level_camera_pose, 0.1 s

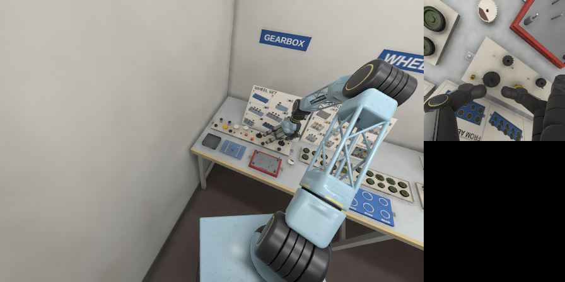R 484 883 726, -7 100 -1, -99 -7 -8, 27, tips 0 -27 158, 30 122 160, 0 23 160, -30 124 157. Base. Camera 931, 0 78 63, 100 0 0
R621721431493600499401493492027t500500500i500500500m500500500r500500500 B500500500

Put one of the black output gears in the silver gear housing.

R621720431493600499401492492026t500502500i500503497m500500501r500500499
